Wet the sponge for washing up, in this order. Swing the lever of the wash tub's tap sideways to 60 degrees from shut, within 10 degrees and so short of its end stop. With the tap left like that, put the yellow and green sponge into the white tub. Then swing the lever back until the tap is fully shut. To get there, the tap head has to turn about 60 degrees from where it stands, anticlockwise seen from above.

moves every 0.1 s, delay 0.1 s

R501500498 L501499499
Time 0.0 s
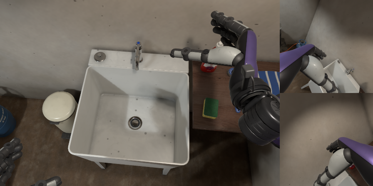C564 R549639367435534568572498569168t526482716i537682718m507683719r478684713l451681680e678671291 L421669276560543567579478443168t526518716i537318718m507317719r478316713l451319680e347704131

L501499499
Ri501500500m501500500r500482502l500496502
Ri503500500m502500500r501428488l503461511
R503499499i504500500m503500500r503399448l510407492
Rm503500500r504418408l513397443
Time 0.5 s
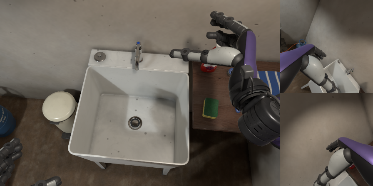C564 R549639367435534568572499569168t526482716i539682718m509683719r478627707l453651690e677671291 L421669276560543567579478443168t526518716i537318718m507317719r478316713l451319680e347704131

Rr504465429l508439421
Rl502486442
Rl500501480
Rt500501500i501498501m500499500r500501492l501502491
R499505502501496497500t500509502i500488501m500491500
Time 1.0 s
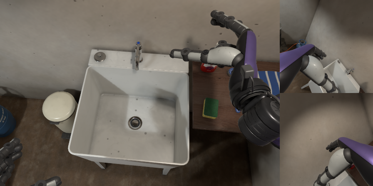C564 R549639367436534568572499569168t526481716i541682718m511683719r482569623l463566609e677671291 L421669276560543567579478443168t526518716i537318718m507317719r478316713l451319680e347704131

R493514506501491491500t500514502i500486501m500488500
R491520508501488488500t500513501i500489500m500488500
R491521507501487487500t500508500i500490499m500488500
R492521506501486487500i500496500m500488500
R493521506502486487500i500496500m500495500
